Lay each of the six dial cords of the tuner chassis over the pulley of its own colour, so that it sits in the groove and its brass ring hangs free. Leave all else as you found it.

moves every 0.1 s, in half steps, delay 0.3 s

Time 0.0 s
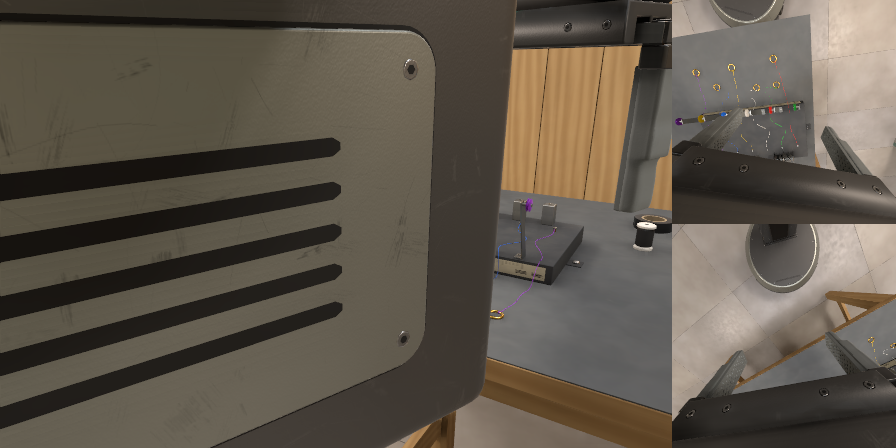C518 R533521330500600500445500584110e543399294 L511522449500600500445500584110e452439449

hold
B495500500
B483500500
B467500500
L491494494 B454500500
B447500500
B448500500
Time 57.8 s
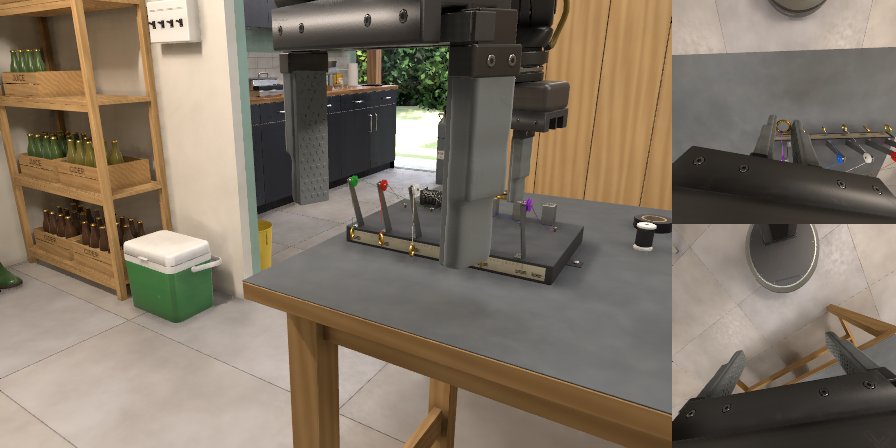C518 R505521312500600500445500584110e516399276 L550542395503600504437499577021e489458396

L537584550527500480500e504590507
Re500498500 L543562559520500486500e504586499
L539542559513500491500e507566493
L532524549e507534486
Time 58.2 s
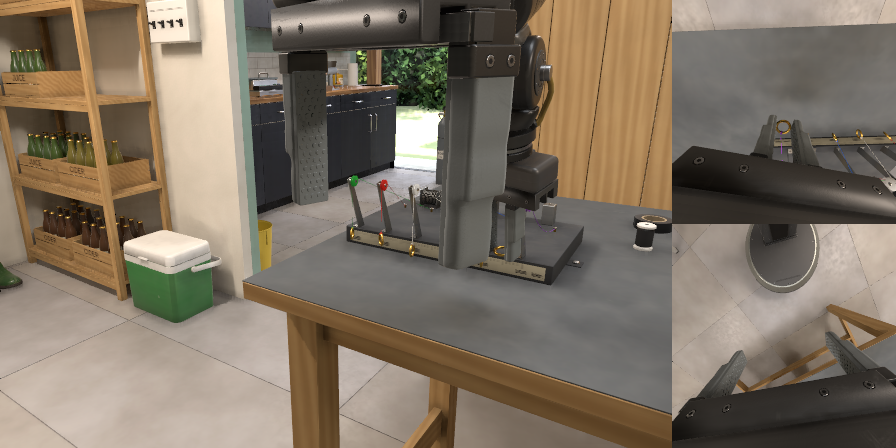C518 R505521312500600500445500584110e516399276 L553561398515597521436494577021e489469399

L523512532504500497500e509520486
L513502516e506506491
Le500502498
hold
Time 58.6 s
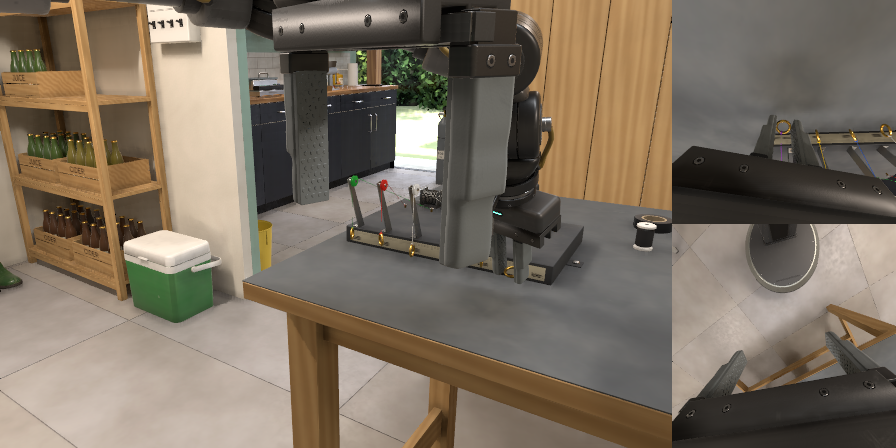C518 R505521312500600500445500584110e516399276 L560571409521593529435491576021e490483398

hold
hold
hold
L500500500500500500515
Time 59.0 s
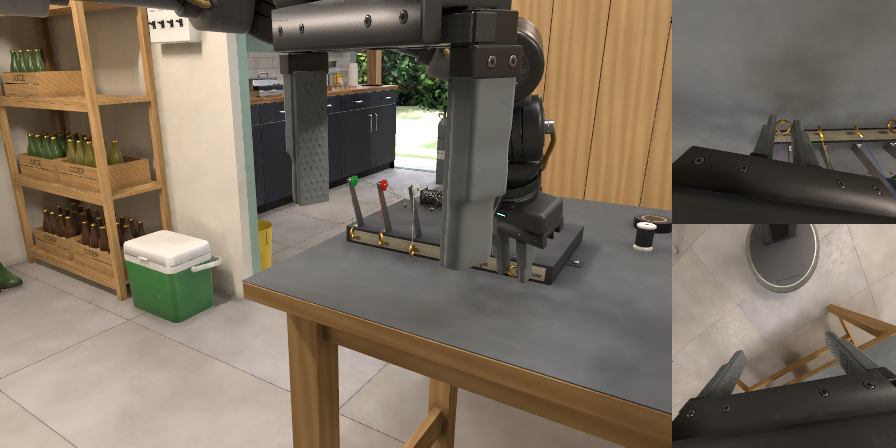C518 R505521312500600500445500584110e516399276 L562571411522593530435491576021e491484397

hold
hold
hold
hold
hold
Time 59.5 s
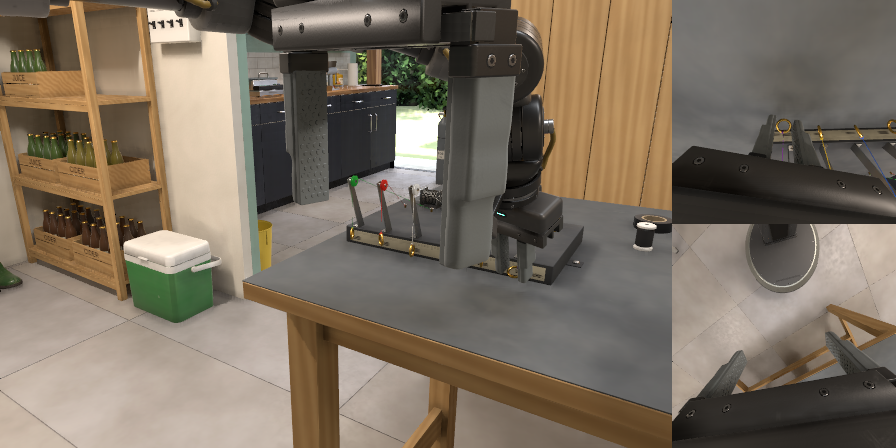C518 R505521312500600500445500584110e516399276 L562571411522593530435491576030e491484397

L494498493498500502500
L486496482493500506500
L478480470486500511500
L471456459480500514500
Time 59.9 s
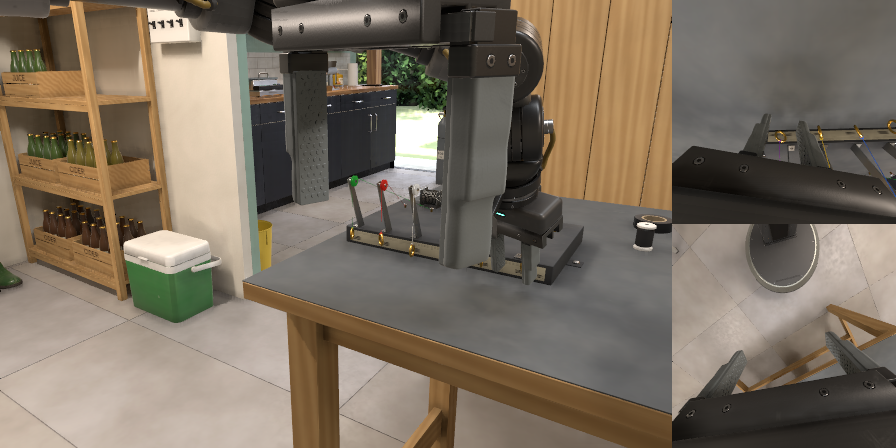C518 R505521312500600500445500584110e516399276 L562571411522593530435491576036e491484397

L468430453477500517500
L468418455475500517500e496436503
L469412459475500517520e502430491
L472416463477500519500e501430485
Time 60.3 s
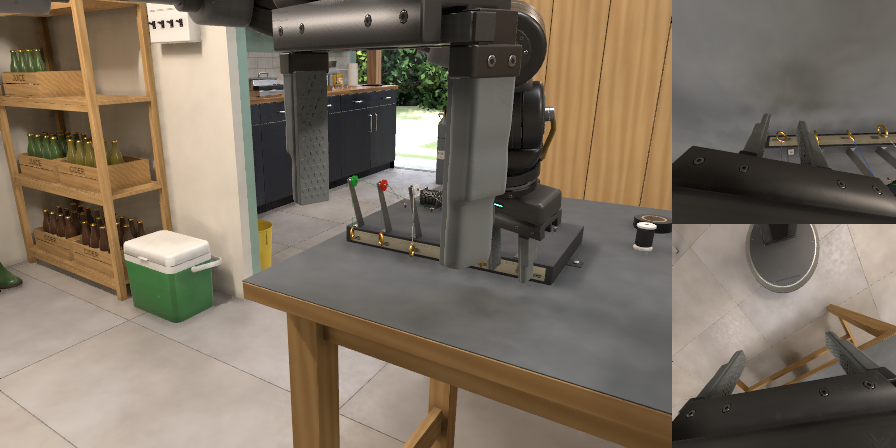C518 R505521312500600500445500584110e516399276 L558567406516596523436493576036e490481398

L475430468481500516540e501440484
L483450477486500511500e501454485
L489470486491500506500e500472492
hold
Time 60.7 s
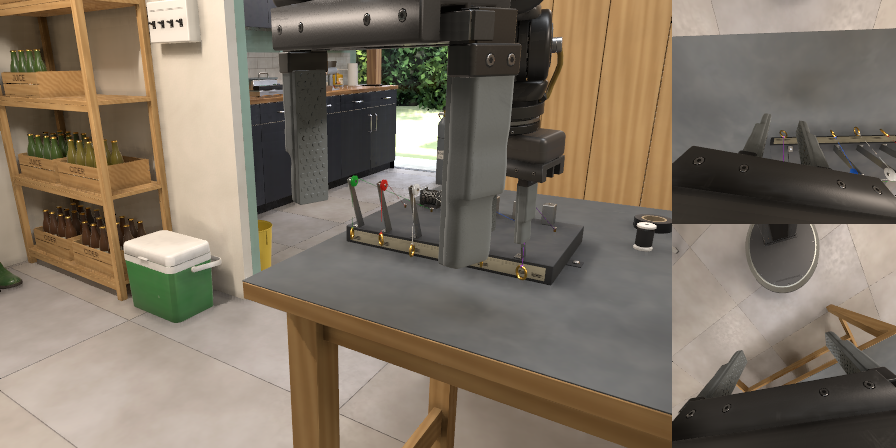C518 R505521312500600500445500584110e516399276 L552551397505600507437498577043e490468397

hold
hold
hold
hold
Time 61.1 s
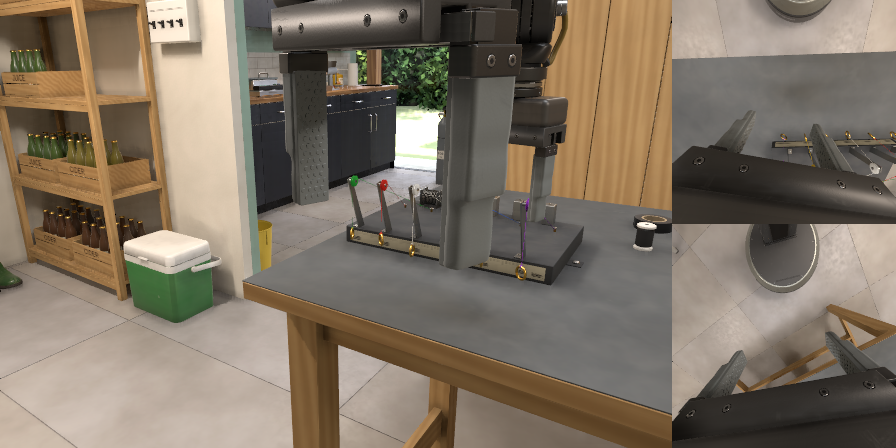C518 R505521312500600500445500584110e516399276 L550544394501600500437500577076e490462396

hold
hold
hold
hold
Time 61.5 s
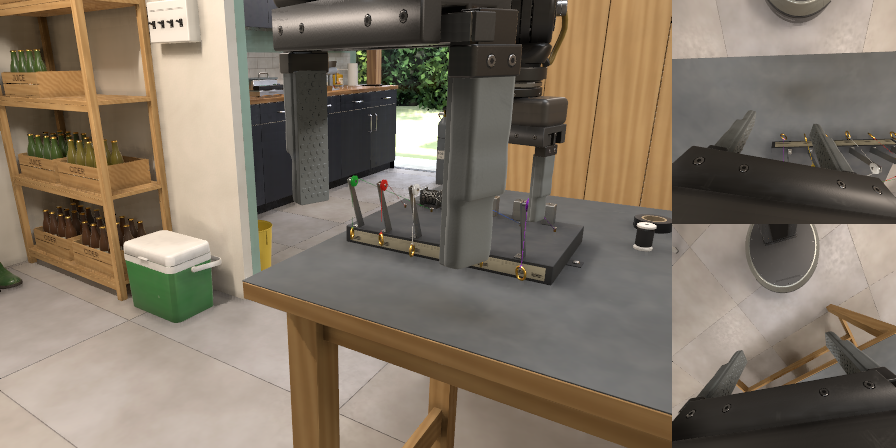C518 R505521312500600500445500584110e516399276 L550544394500600500437500577076e490462396

hold
L500498500
hold
hold
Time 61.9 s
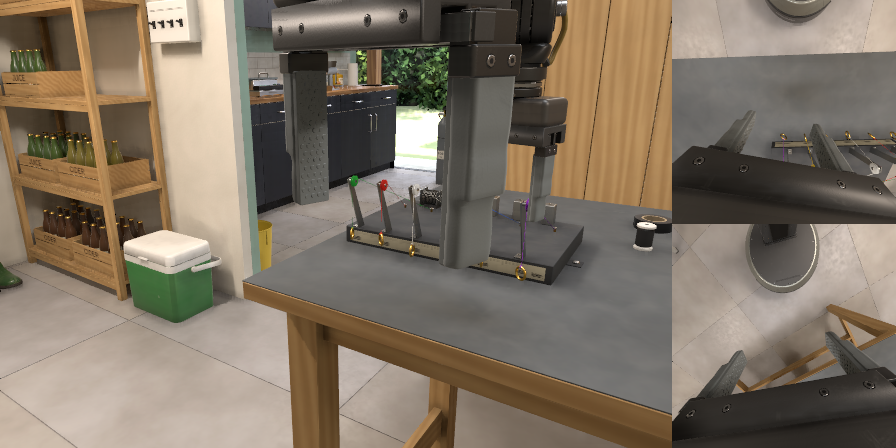C518 R505521312500600500445500584110e516399276 L550544394500600500437500577076e490462396

hold
hold
hold
hold
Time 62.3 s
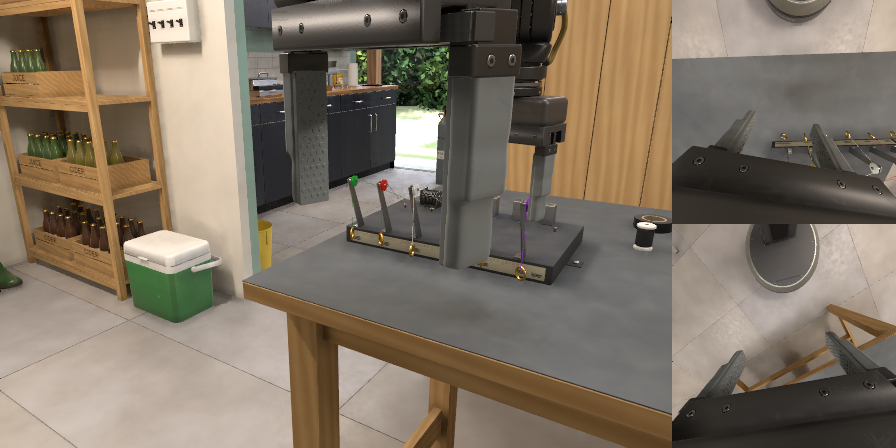C518 R505521312500600500445500584110e516399276 L550544394500600500437500577076e490461396

hold
hold
hold
hold
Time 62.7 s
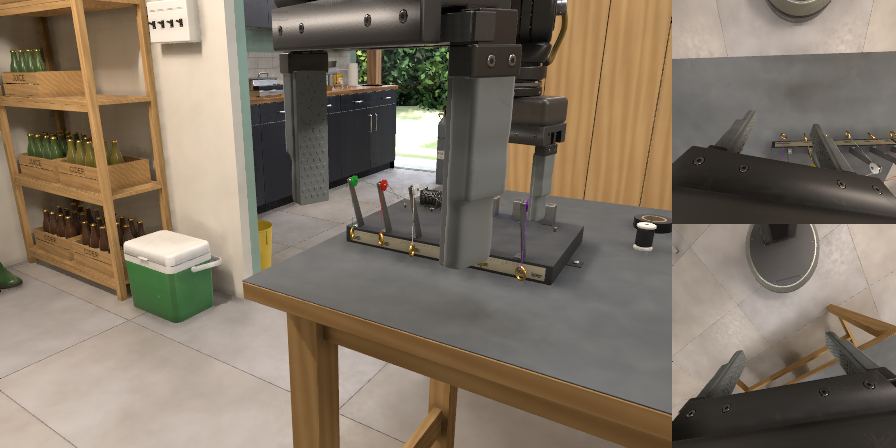C518 R505521312500600500445500584110e516399276 L550544394500600500437500577076e490461396

hold
hold
hold
hold
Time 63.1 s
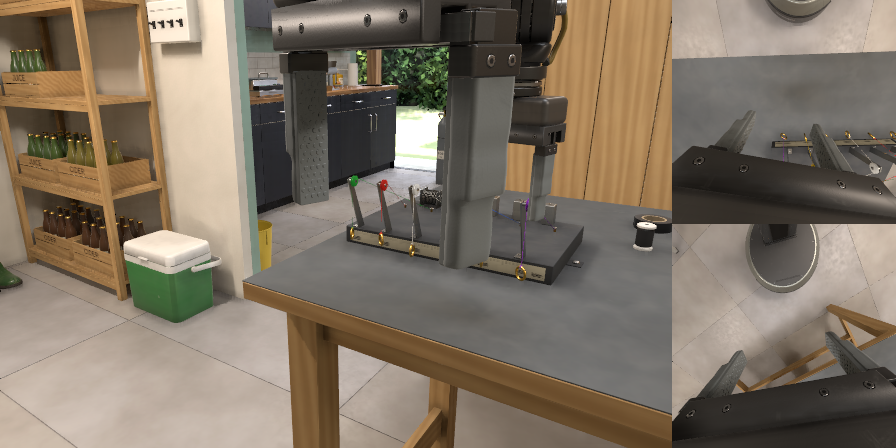C518 R505521312500600500445500584110e516399276 L550544394500600500437500577076e490461396

done
